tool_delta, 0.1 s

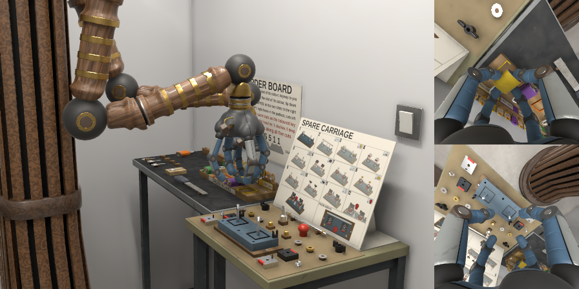R 60 414 1431, 0 100 0, -38 0 92, 78, tips 0 -49 179, 49 0 179, 0 48 179, -48 0 179. L 104 526 1776, 0 100 1, -88 1 -47, 42, tips 0 33 178, 29 0 179, 1 -28 179, -28 0 179. Base. Camera 598, 0 23 97, 100 0 0

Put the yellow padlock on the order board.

R500500500500500500501t500500500i500500500m500500500r500500500 L505500501500501500485t500481490i471500484m500528484r529500484 B500500500
